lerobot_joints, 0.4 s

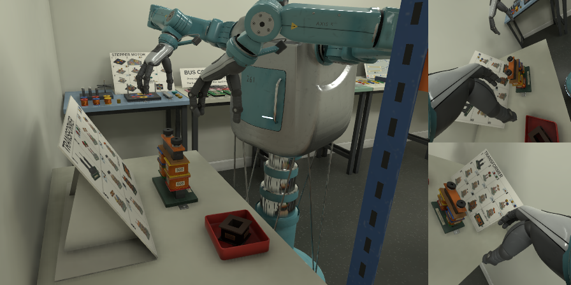R joints 120 59 -104 141 67 -74 76, 407 -183 264, 0 0 -100, 98 19 0, 80, tips 15 -1 124, 21 94 125, 5 95 125. L joints 108 62 -93 112 110 -58 -21, 451 190 269, 1 -1 -100, -36 93 -1, 80, tips 15 1 124, 21 -94 126, 4 -94 126. Torso joints 314. Base. Camera 875 747 451, -56 -75 -34, -80 59 2
{"right_j1.pos": 120.1, "right_j2.pos": 59.1, "right_j3.pos": -103.6, "right_j4.pos": 140.9, "right_j5.pos": 66.5, "right_j6.pos": -73.7, "right_j7.pos": 76.0, "right_grip.pos": 83, "right_thumb_x.pos": 15.1, "right_thumb_y.pos": -0.9, "right_thumb_z.pos": 124.4, "right_index_x.pos": 21.3, "right_index_y.pos": 93.8, "right_index_z.pos": 125.2, "right_middle_x.pos": 4.5, "right_middle_y.pos": 94.6, "right_middle_z.pos": 125.0, "left_j1.pos": 107.6, "left_j2.pos": 61.5, "left_j3.pos": -93.4, "left_j4.pos": 112.4, "left_j5.pos": 109.7, "left_j6.pos": -58.2, "left_j7.pos": -21.4, "left_grip.pos": 84, "left_thumb_x.pos": 15.0, "left_thumb_y.pos": 1.1, "left_thumb_z.pos": 124.4, "left_index_x.pos": 20.9, "left_index_y.pos": -94.3, "left_index_z.pos": 125.6, "left_middle_x.pos": 4.3, "left_middle_y.pos": -94.1, "left_middle_z.pos": 125.5, "t1.pos": 314.0, "forward.pos": 0.0, "left.pos": 0.0, "turn_left.pos": 0.0}

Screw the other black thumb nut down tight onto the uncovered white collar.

{"right_j1.pos": 120.6, "right_j2.pos": 59.2, "right_j3.pos": -103.3, "right_j4.pos": 141.0, "right_j5.pos": 67.2, "right_j6.pos": -74.0, "right_j7.pos": 75.8, "right_grip.pos": 83, "right_thumb_x.pos": 14.9, "right_thumb_y.pos": 0.1, "right_thumb_z.pos": 124.3, "right_index_x.pos": 21.3, "right_index_y.pos": 93.2, "right_index_z.pos": 125.0, "right_middle_x.pos": 4.6, "right_middle_y.pos": 94.8, "right_middle_z.pos": 125.0, "left_j1.pos": 107.7, "left_j2.pos": 66.0, "left_j3.pos": -93.5, "left_j4.pos": 112.3, "left_j5.pos": 111.9, "left_j6.pos": -60.1, "left_j7.pos": -26.4, "left_grip.pos": 84, "left_thumb_x.pos": 15.1, "left_thumb_y.pos": 1.0, "left_thumb_z.pos": 124.5, "left_index_x.pos": 20.8, "left_index_y.pos": -94.1, "left_index_z.pos": 125.6, "left_middle_x.pos": 4.3, "left_middle_y.pos": -94.4, "left_middle_z.pos": 125.5, "t1.pos": 310.6, "forward.pos": -0.1, "left.pos": 0.0, "turn_left.pos": 0.0}
